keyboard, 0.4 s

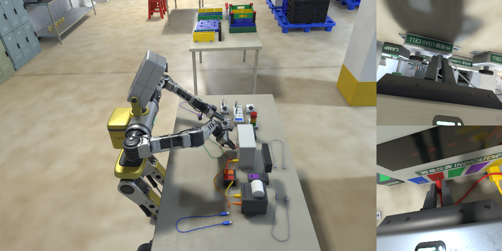R 197 1159 1298, 61 79 -4, -7 0 -100, 12. L 160 1159 1598, 80 59 -6, 8 0 100, 13. Base. Camera 1208, -4 60 80, 100 7 0

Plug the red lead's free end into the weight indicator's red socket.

R> d9 r2 x12 L> x13
